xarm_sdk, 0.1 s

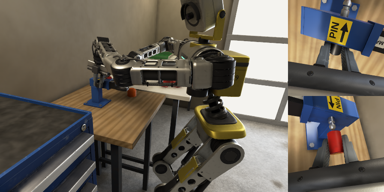R 471 -227 118, 67 52 -54, 72 -25 65, 25. L 503 -124 122, 17 -15 -97, -92 32 -21, 22. Base. Camera 282 782 426, -1 -93 -37, -100 0 4
right.set_servo_cartesian([470.9, -227.1, 117.5, 129.8, -32.8, 103.7])
right.set_gripper_position(193)
left.set_servo_cartesian([502.9, -124.2, 122.5, -167.7, -4.9, -110.1])
left.set_gripper_position(170)
base.move(0.0, 0.0, 0.0)

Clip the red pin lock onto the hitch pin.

right.set_servo_cartesian([470.7, -227.2, 117.8, 129.7, -32.8, 103.7])
right.set_gripper_position(0)
left.set_servo_cartesian([502.0, -124.5, 122.5, -167.7, -4.9, -110.1])
left.set_gripper_position(278)
base.move(-0.1, -0.1, 0.0)
